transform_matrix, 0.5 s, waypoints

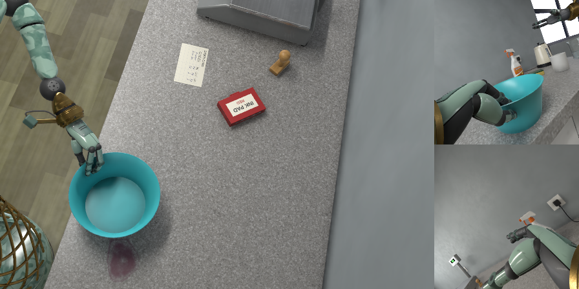R 363 -307 280, 41 91 5, 91 -42 7, 81, tips 13 -10 103, 18 89 104, 3 90 105. L 375 30 63, 6 -62 -78, -77 47 -43, 0, tips 13 -32 104, 20 -41 105, 4 -43 105. Camera 439 -411 1212, 19 40 -90, 98 -8 17
right matrix: -0.086 0.907 0.413 0.363 -0.015 -0.416 0.909 -0.307 0.996 0.072 0.049 0.280; gripper: 0.081; thumb: 0.013 -0.010 0.103; index: 0.018 0.089 0.104; middle: 0.003 0.090 0.105
left matrix: -0.634 -0.771 0.063 0.375 -0.629 0.467 -0.622 0.030 0.450 -0.434 -0.781 0.063; gripper: 0.000; thumb: 0.013 -0.032 0.104; index: 0.020 -0.041 0.105; middle: 0.004 -0.043 0.105

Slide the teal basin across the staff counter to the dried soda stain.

right matrix: -0.087 0.906 0.413 0.363 -0.015 -0.416 0.909 -0.307 0.996 0.073 0.049 0.280
left matrix: -0.633 -0.772 0.059 0.410 -0.623 0.462 -0.631 -0.025 0.460 -0.436 -0.774 0.063; thumb: 0.015 -0.051 0.096; index: 0.016 -0.028 0.099; middle: 0.004 -0.036 0.101
